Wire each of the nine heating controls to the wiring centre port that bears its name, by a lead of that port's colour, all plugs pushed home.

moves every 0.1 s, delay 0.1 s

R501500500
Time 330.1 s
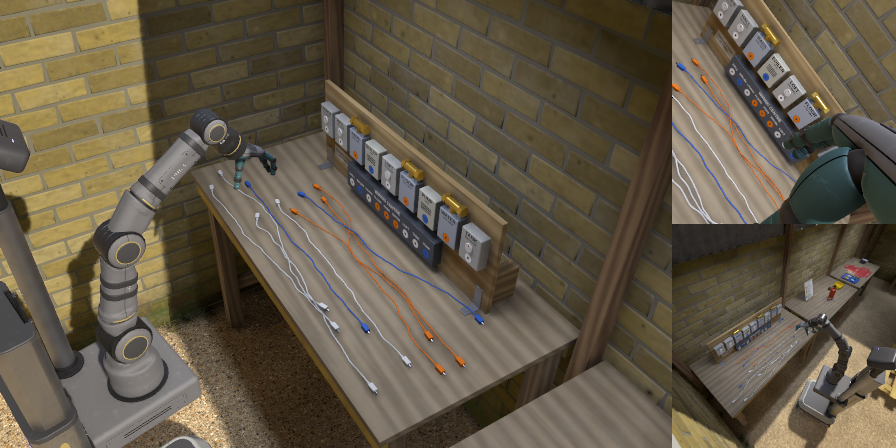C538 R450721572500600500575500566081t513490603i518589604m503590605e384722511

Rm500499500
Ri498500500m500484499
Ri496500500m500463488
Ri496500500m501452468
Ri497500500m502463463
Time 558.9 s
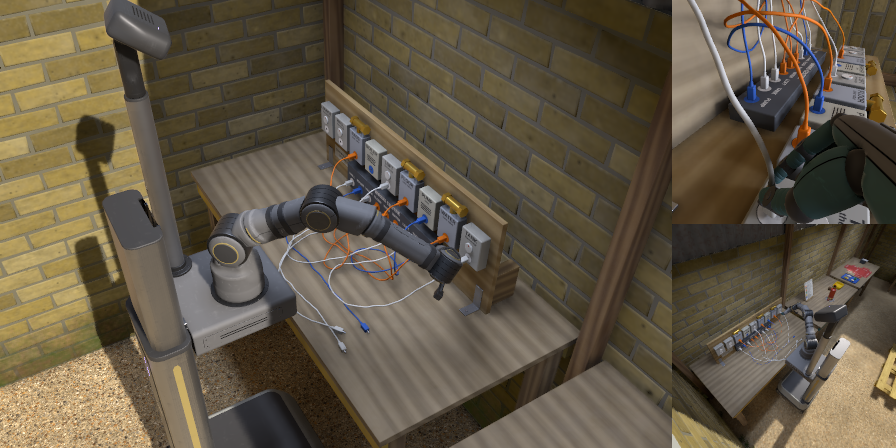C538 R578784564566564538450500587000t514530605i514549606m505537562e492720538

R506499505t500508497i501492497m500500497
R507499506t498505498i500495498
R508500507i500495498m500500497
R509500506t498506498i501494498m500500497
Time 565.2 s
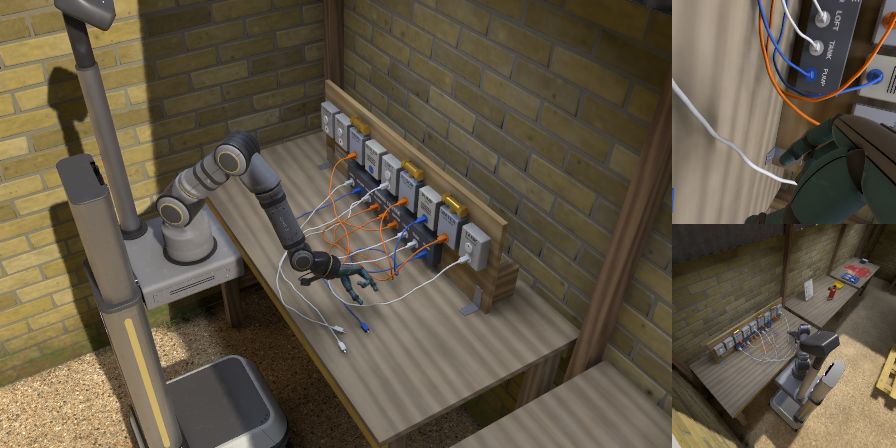C538 R519808554555564446570500571033t512508605i513571606m505536562e443707574

R497524482500521500500
R498520484499518500500
R498515489500513500500
R499508493500508500500
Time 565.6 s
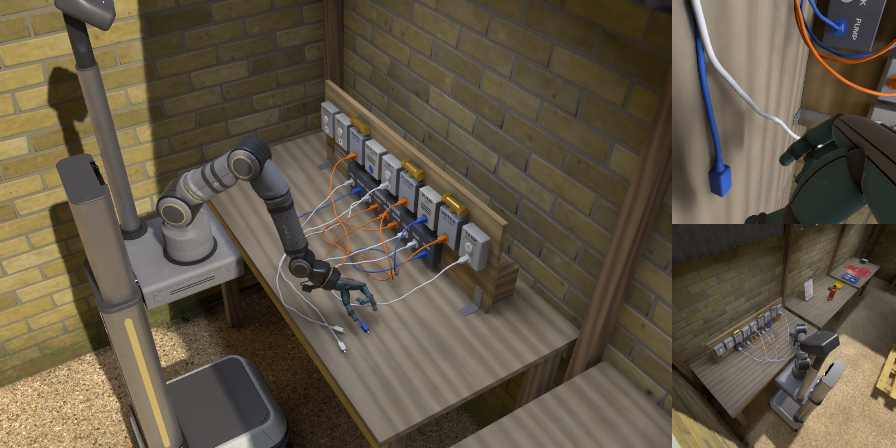C538 R518816547541564435585500553033t512508605i513571606m505536562e449712577

hold
hold
hold
R500502501t500502500i500498500
R500504502t500504500i500496500
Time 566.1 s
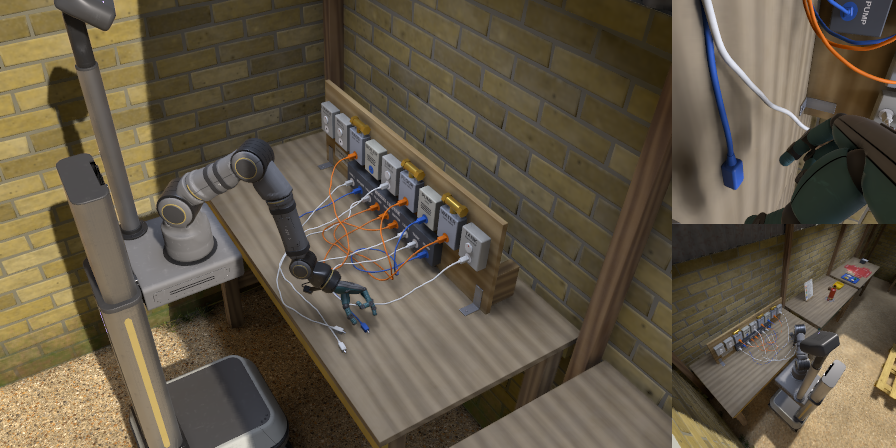C538 R517817546539564434586500550033t512508605i513571606m505536562e449713578

R500508502t500504500i500496500
R501510502t500504500i500496500
R501514502t500504500i500495500
R500517501t500504500i500495500
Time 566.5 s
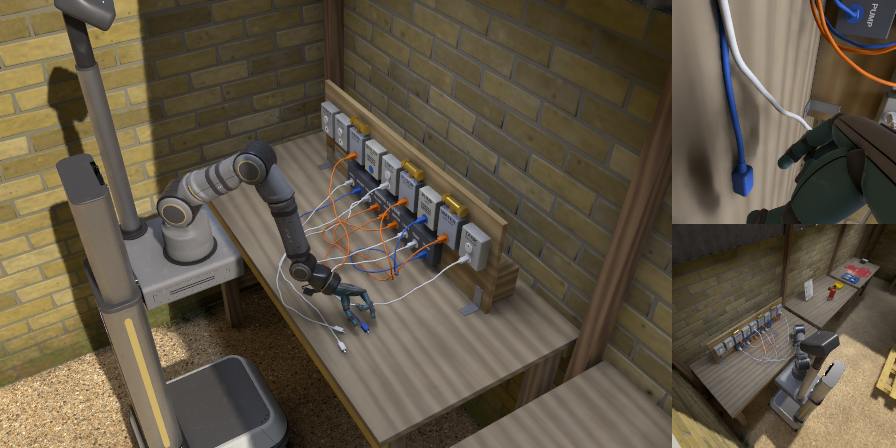C538 R517821547539564434586500550026t513513605i513566606m505536562e451716578

R500516501t500504500i500494500
R500512500t500504500i500494500
R500507500t500504500i500494500
R500503500t500505500i500494500
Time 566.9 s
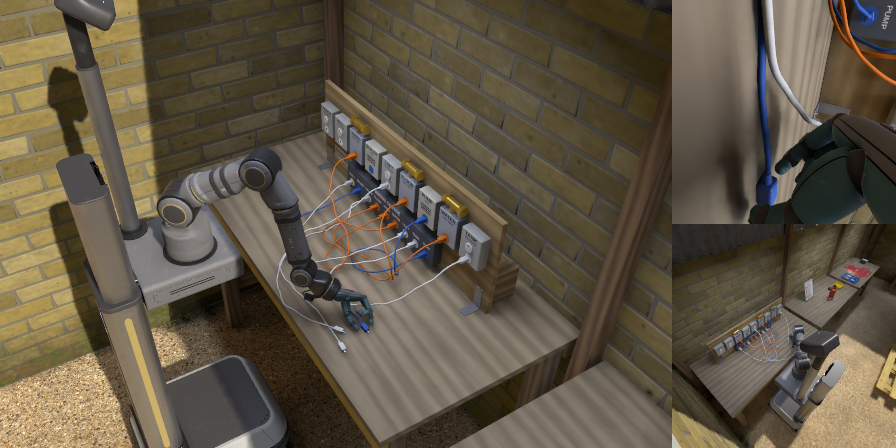C538 R517826547539564434586500550018t513517605i513559606m505536562e454720578

Rt500505500i500494500
Rt500505500i500494500
Rt500505500i500494500
Rt500505500i501493500
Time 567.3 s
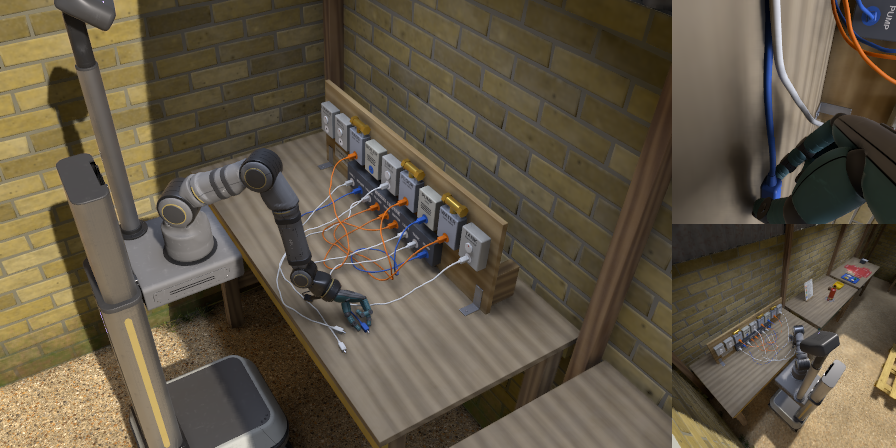C538 R517826547539564434586500550009t513522605i513552606m505536562e454720578

R500497500t500505500i501493500
R500493500t500506500i501493500
R500486500t500504499i500495498
R500481500t500508497i501492496m500500499
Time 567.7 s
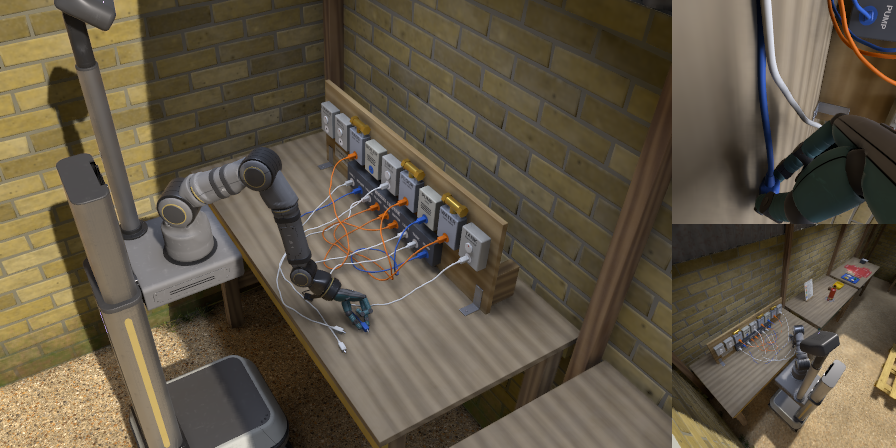C538 R517824547539564434586500550005t513525605i513548607m505536562e453718578

R500477500t501512496i502489495m500500497
R500477500t501513496
R500484500m500500497
Rm500500497
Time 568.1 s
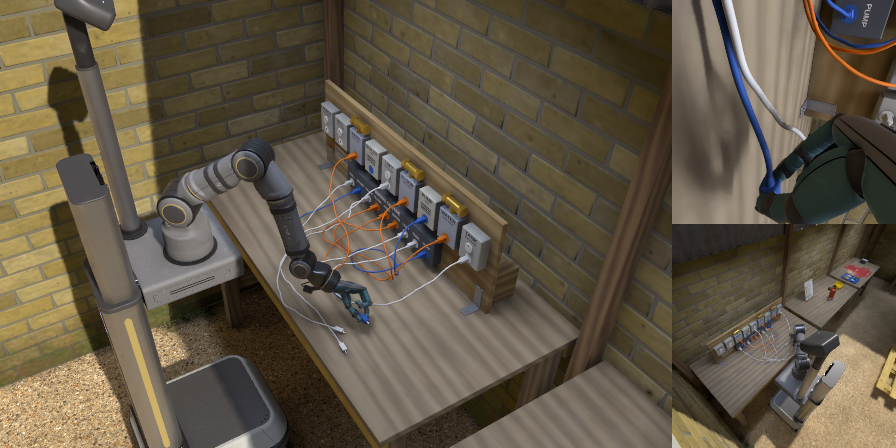C538 R517816547539564434586500550004t513526604i514547606m505536559e449712579

hold
hold
Rm500500497
hold
R501498502500499500500
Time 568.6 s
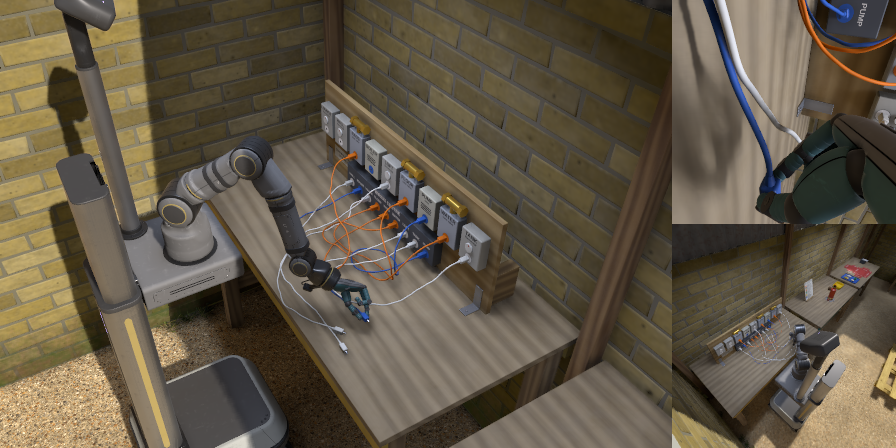C538 R517816547539564434586500550004t513526604i514547606m506537555e448712579

R501489506500496500500t502511497m500500498e492491497
R501478512500492501500e484483497
R500465518500488501500
R500456524500485501500m500501499
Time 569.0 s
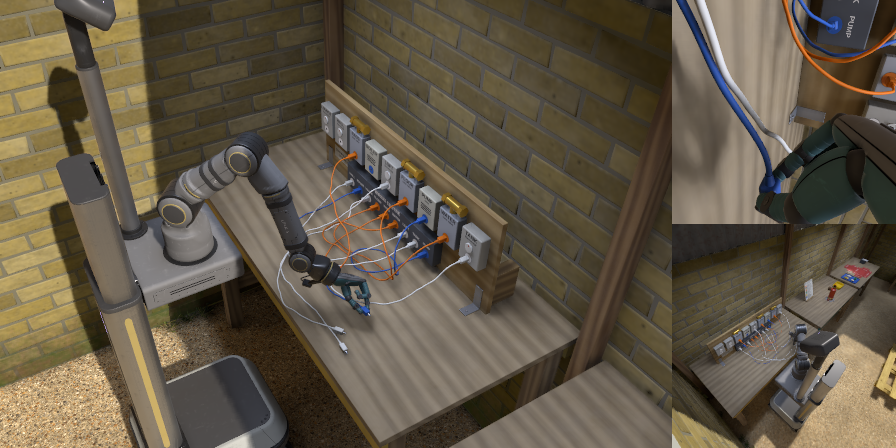C538 R517811550543564436583500556004t513526604i514547606m506537554e446709578

R501450529500482501500
R501449532501481501500
R500453536501480501500
R498458541501480501500
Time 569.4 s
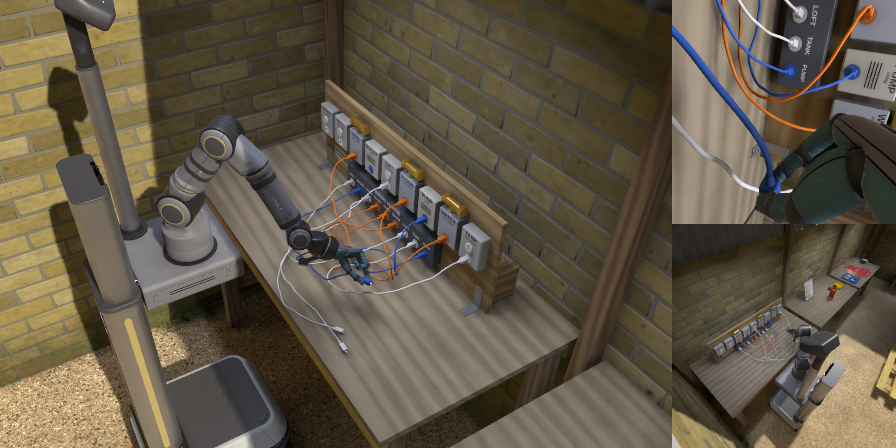C538 R518792562555565448568501573004t513526605i514547606m506537553e433698579

R497466547500479501500
R496474552500479501500
R495483555500479501500
R494490558501480501500
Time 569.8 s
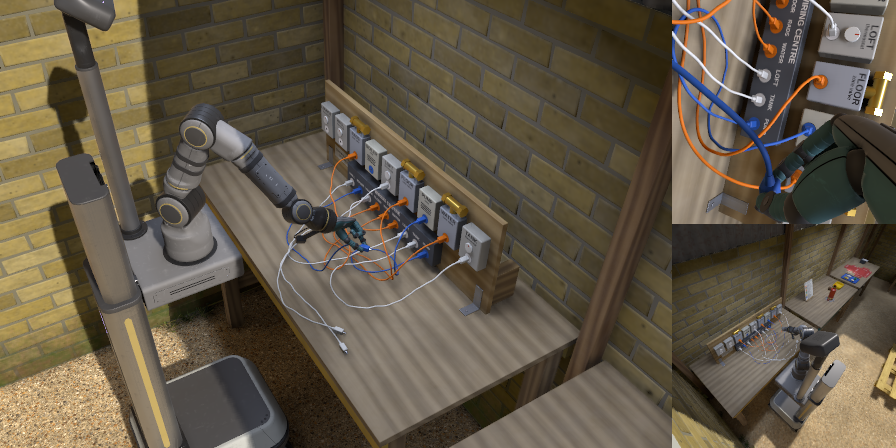C538 R516780582567566466543502590004t513526605i514547606m506538553e420691582

R493496559501481501500
R493499560501481501500
R493500559501481501500
R493500560501481501500
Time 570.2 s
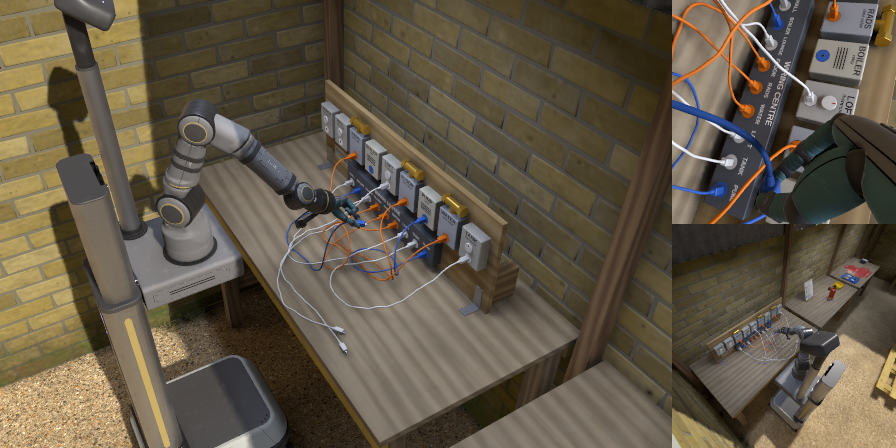C538 R513778605573567484520502598004t513526605i514547606m506538553e419691585

R493500559500481501500
R493500559500481501500
R493500559500481501500
R493500559501481501500
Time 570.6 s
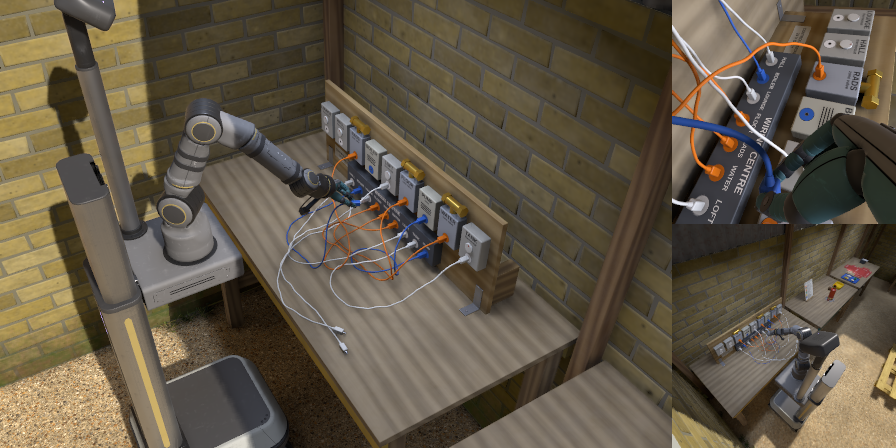C538 R510778628574568502496502600004t513526605i514547606m506538553e422692587

R494500558501482501500
R497501557501482501500
R503503553500482501500e527515506
R509506549500483501500
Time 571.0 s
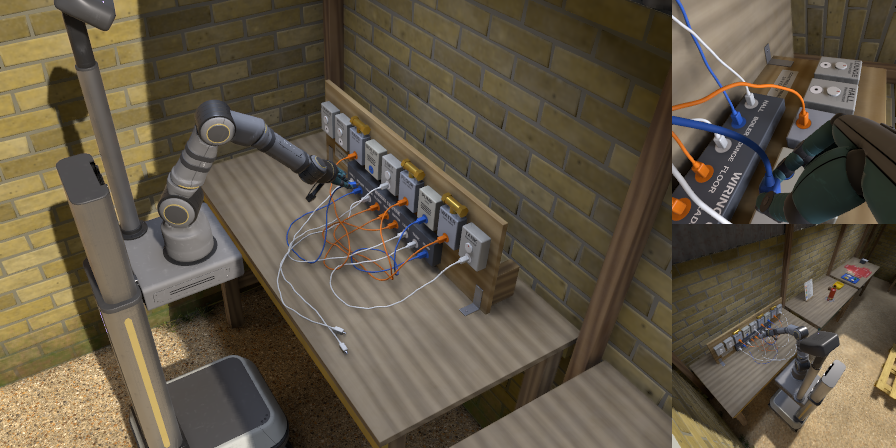C538 R508779650570569520472501596004t513526605i514547606m506538553e430695590

R517508541501485501500
R520510536501486501500
R521510528501488501500
R518509522500490500500
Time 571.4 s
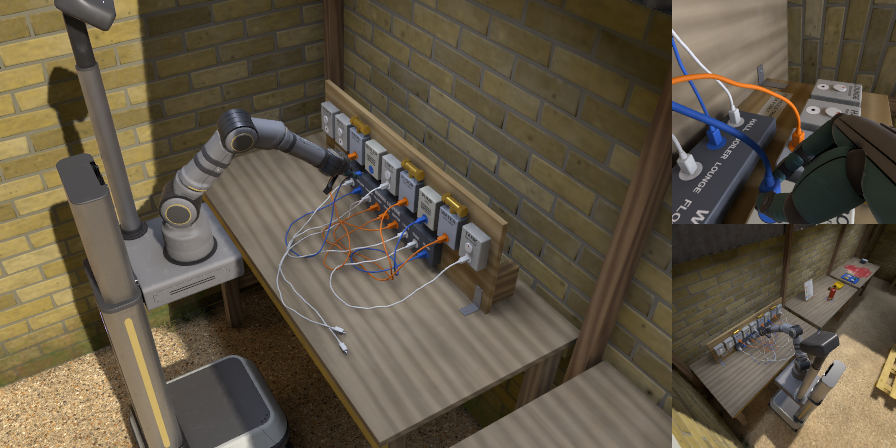C538 R515783665564570532455500589004t513526605i514547606m506538553e442705595

R512505513500494500500
hold
hold
hold
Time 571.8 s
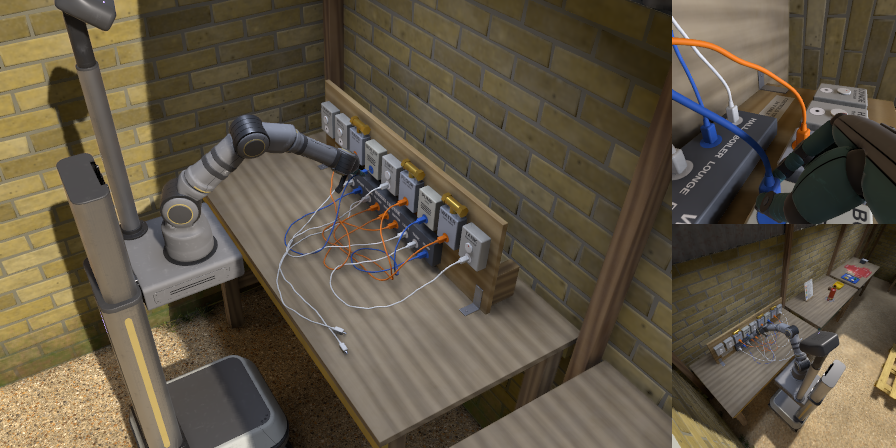C538 R517784669562570536450500587004t513526605i514547606m506538553e445708597

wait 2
R502499501499500501500
R503499503499501502500
R504499503499501502500
R504499502
